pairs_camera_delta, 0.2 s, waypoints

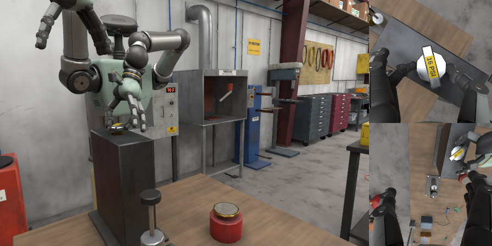R -263 -188 543, 1 98 18, 66 -15 74, 126, tips 0 -75 145, 23 74 147, 0 74 147, -23 74 147. L -203 2 692, -19 95 -26, -90 -6 43, 53, tips 0 38 145, 23 -79 145, 0 -33 146, -23 -78 145. Camera 474, -2 -98 -18

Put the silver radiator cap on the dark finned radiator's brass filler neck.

R: position x=-1 y=+0 z=+0 rotation rx=-0.1 ry=+0.0 rz=+0.0 | L: position x=+0 y=+6 z=+1 rotation rx=+0.0 ry=+0.1 rz=+0.0 grip=-15 thumb thumb_x=+0 thumb_y=-7 thumb_z=-1 index index_x=+0 index_y=+0 index_z=+0 middle middle_x=+0 middle_y=+9 middle_z=-2 ring ring_x=+0 ring_y=+0 ring_z=+0
